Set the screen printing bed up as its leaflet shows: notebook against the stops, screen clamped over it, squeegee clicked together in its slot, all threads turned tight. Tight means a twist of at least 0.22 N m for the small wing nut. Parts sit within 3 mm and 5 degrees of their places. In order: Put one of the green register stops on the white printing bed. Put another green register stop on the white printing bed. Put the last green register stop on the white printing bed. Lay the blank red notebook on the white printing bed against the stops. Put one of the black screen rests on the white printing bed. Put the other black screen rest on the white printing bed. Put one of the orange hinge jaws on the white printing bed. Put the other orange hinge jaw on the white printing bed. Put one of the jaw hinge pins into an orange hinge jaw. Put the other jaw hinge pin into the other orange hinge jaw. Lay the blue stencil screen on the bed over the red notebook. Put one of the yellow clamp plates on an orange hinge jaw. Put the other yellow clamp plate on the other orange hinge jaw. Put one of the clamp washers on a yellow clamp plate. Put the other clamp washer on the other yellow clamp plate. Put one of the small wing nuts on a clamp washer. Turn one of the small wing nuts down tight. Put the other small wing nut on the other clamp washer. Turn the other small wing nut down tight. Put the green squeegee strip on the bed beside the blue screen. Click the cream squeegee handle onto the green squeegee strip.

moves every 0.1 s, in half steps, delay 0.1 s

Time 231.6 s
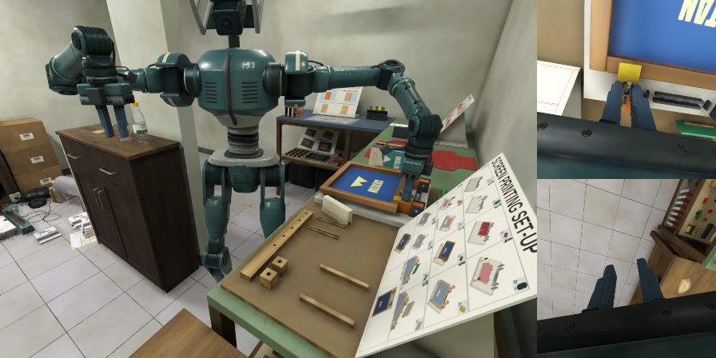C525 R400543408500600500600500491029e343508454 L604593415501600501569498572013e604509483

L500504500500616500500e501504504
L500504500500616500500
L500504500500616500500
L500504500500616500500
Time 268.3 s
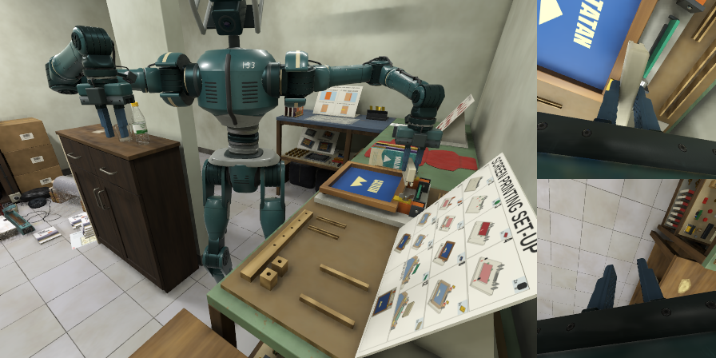C525 R400543408500600500600500491029e342508455 L612576427500600500591500458019e601507500

L549554509500522498500
L522538502500512498500
hold
L500500500
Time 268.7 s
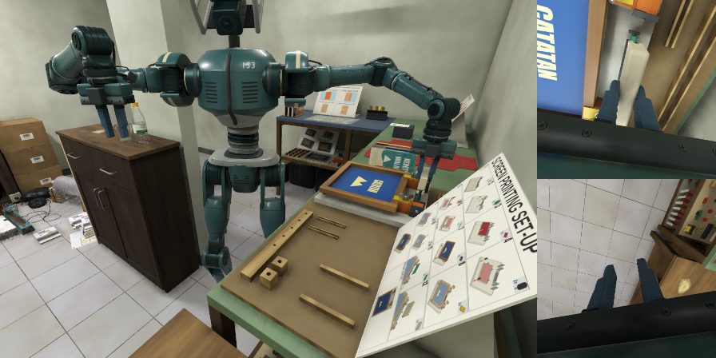C525 R400543408500600500600500491029e342508455 L624585430501600500582500443019e602507497

hold
L500502502498500498500
L494514511487500481500
L488522520478500465500e479490559
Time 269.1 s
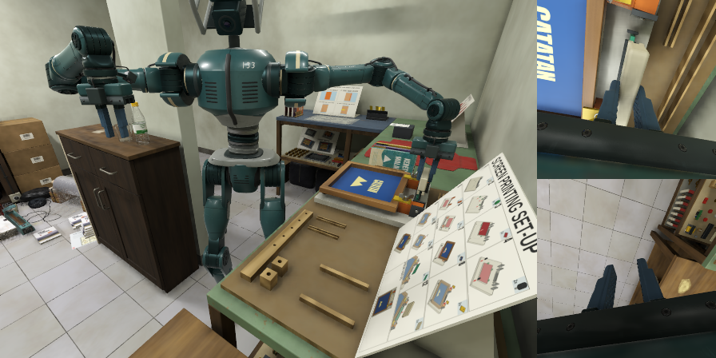C525 R400543408500600500600500491029e342508455 L624585430501600500582499443019e601507498

L487516514482500474500
L493508503
L501504496
L505502497
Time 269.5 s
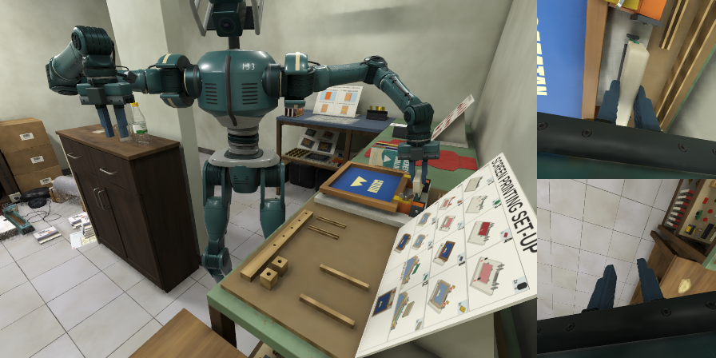C525 R400543409500600500600500491029e343508454 L622589432519598489580478444019e598506506

hold
L502502498
L503504496502500502500
L503506496505500507500
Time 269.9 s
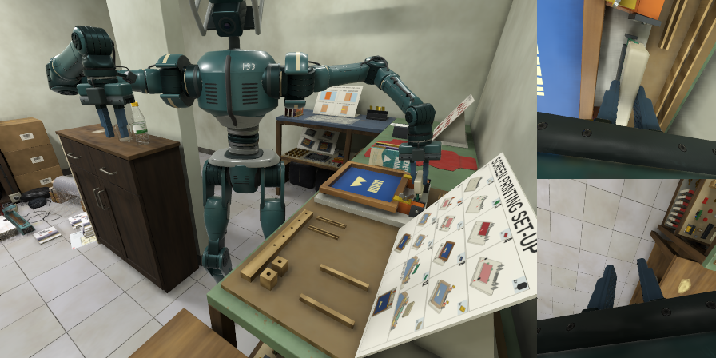C525 R400543408500600500600500491029e343508454 L623589432518598489580479444019e599506505

L504506499511500516500
L504506499516500521500
L503510496515500519500
L501510496510500514500
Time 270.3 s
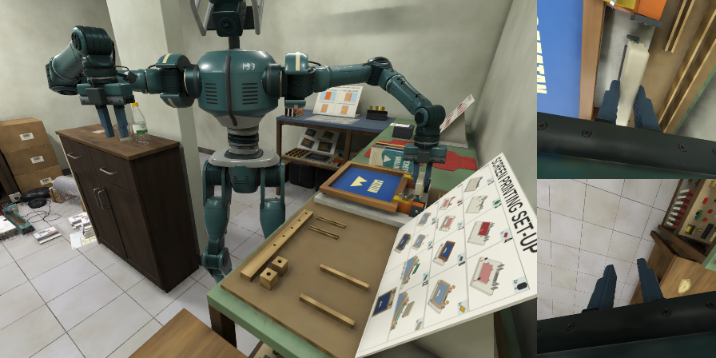C525 R400543408500600500600500491029e343508454 L624591432508600497581492443019e601507500

hold
L500504500
hold
hold
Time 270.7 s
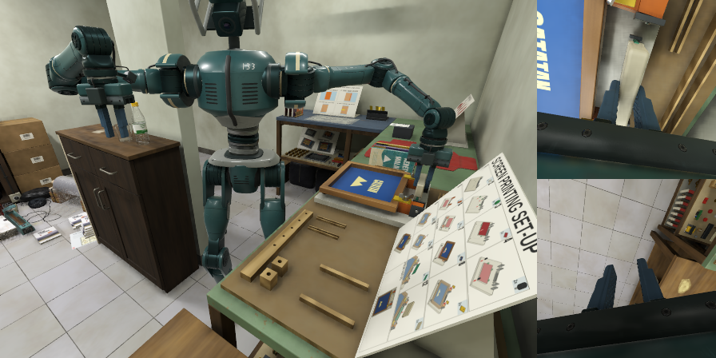C525 R400543408500600500600500491029e343508454 L624592431502600501582499443019e602508496

L500512500
L502518502
L502526502
L502532502
hold
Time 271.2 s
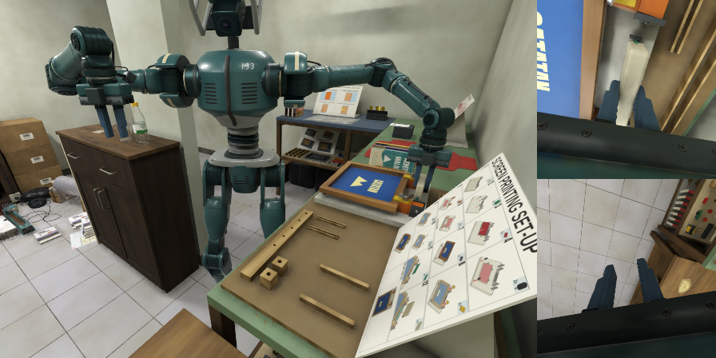C525 R400543409500600500600500491029e343508454 L624592431502600500582499443020e602508496

L502526500
L500512502
L500500502
L500498502
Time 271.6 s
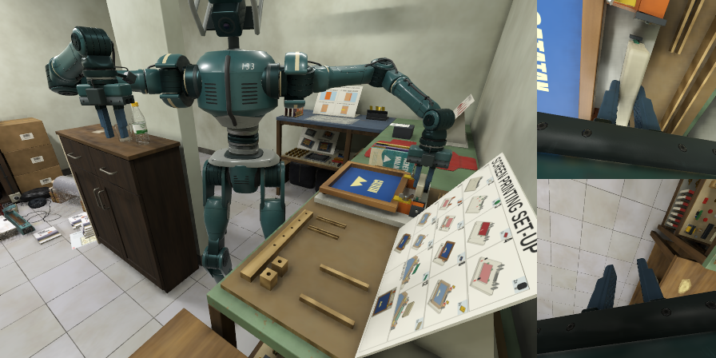C525 R400543408500600500600500491029e343509454 L624592431502600500582499443019e602508496

hold
hold
hold
L500492498
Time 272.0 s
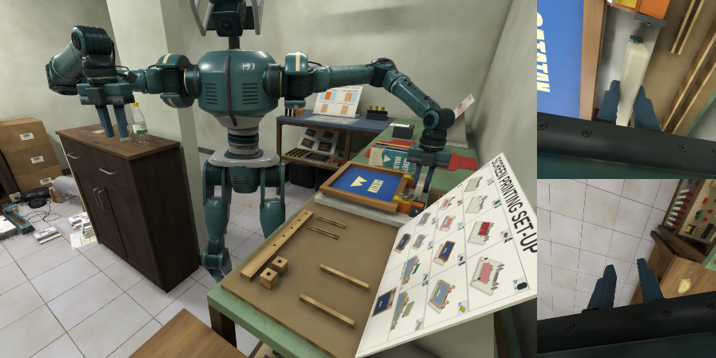C525 R400543408500600500600500491029e343508454 L624592431502600501582499442019e602508496

L500486500
L500488500
hold
hold
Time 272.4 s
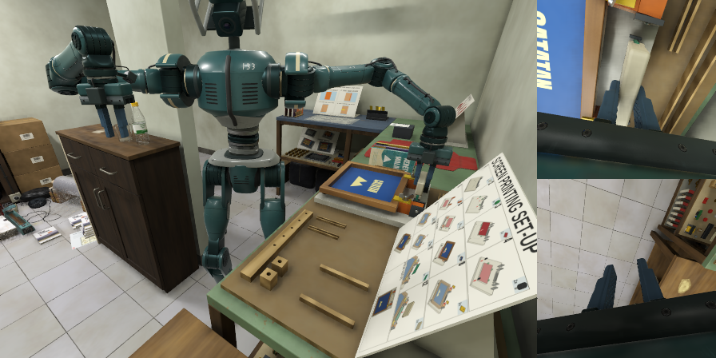C525 R400543408500600500600500491029e343508454 L624590431502600501582499442019e602507497

hold
L500508500
L500516500
hold
L500504500
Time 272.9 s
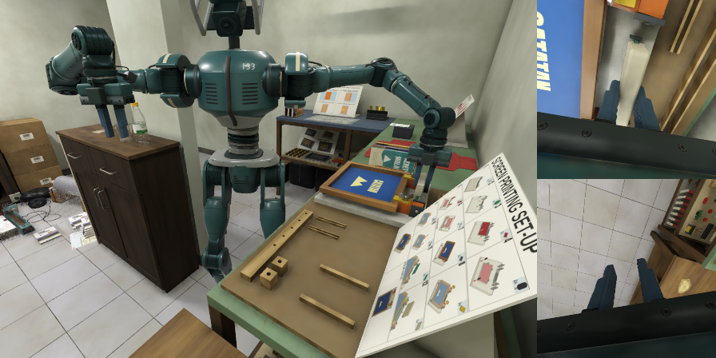C525 R400543408500600500600500491029e343508454 L624592431502600501582499442019e602507496

hold
hold
L500500500502500500522
hold
hold
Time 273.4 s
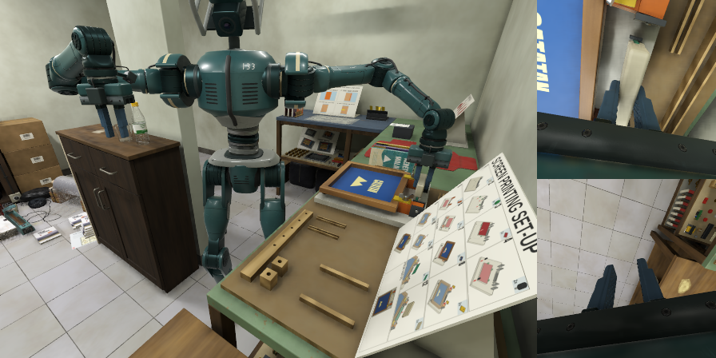C525 R400543408500600500600500491029e343508454 L624592431501600501582499443023e602507496

hold
hold
hold
L500492500
L500476500
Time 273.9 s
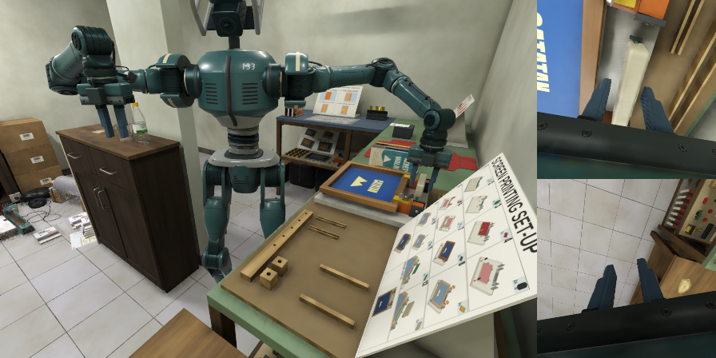C525 R400543408500600500600500491029e343508454 L624592431501600501582500443041e602507496

L492450509
L482422523e485490550
L463418548500500500529e475488571
L444436573e461480590
